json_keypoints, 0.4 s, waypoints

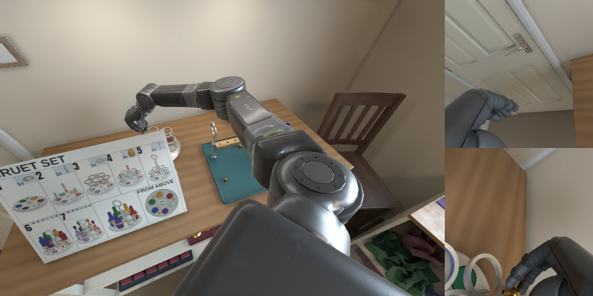R 679 -332 95, 17 -24 -96, 82 57 0, 6, tips 15 36 125, 24 56 125, 6 58 126, -10 43 56, -22 42 51. L 567 210 458, 0 0 -100, -100 0 0, 96, tips 15 12 123, 21 -106 124, 4 -106 125, -13 -107 122, -28 -104 102. Base. Head -54 46. Camera 54 -66 603, 39 -56 -73, -81 -59 2
{"right": {"points": [658.3, -302.8, 209.4, 667.9, -339.2, 94.8, 689.2, -324.5, 94.8], "thumb": [14.9, 36.0, 124.7], "index": [24.4, 55.9, 125.5], "middle": [6.2, 57.9, 125.6], "ring": [-10.1, 43.0, 56.2], "little": [-22.0, 42.2, 50.9]}, "left": {"points": [567.3, 210.3, 578.1, 508.8, 210.3, 458.4, 624.8, 210.2, 457.9], "thumb": [15.1, 12.0, 123.1], "index": [21.1, -105.6, 124.2], "middle": [4.0, -106.2, 125.3], "ring": [-12.5, -106.9, 121.5], "little": [-28.1, -104.4, 102.2]}, "base": [0.0, 0.0, 0.000], "head": [-0.943, 0.807]}

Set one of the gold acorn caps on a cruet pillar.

{"right": {"points": [657.5, -302.4, 203.3, 669.7, -337.2, 88.7, 686.1, -325.9, 88.7], "thumb": [15.9, 45.0, 121.7], "index": [23.2, 52.4, 124.2], "middle": [6.0, 51.1, 122.6], "ring": [-10.4, 42.6, 55.6], "little": [-21.4, 41.7, 51.0]}, "left": {"points": [567.1, 210.1, 578.2, 508.7, 210.2, 458.3, 624.7, 210.1, 458.0]}, "base": [0.0, 0.1, 0.000]}
